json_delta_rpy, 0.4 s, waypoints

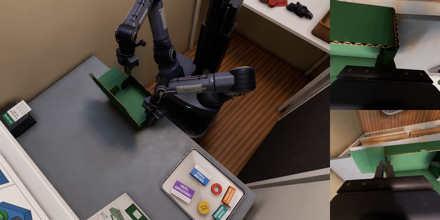R 324 -250 108, 19 -3 -98, 21 98 1, 8. L 460 -31 22, 47 -9 -88, 20 98 0, 9. Base. Camera 710 237 947, -34 -23 -91, -56 83 0

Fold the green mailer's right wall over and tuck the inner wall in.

{"right": {"position": {"x": -48.6, "y": -68.9, "z": -31.7}, "rotation": {"roll": -2.8, "pitch": -12.2, "yaw": -0.1}}, "left": {"position": {"x": 1.0, "y": 0.1, "z": -6.6}, "rotation": {"roll": -0.2, "pitch": -1.1, "yaw": 0.6}, "grip": 0.04}}
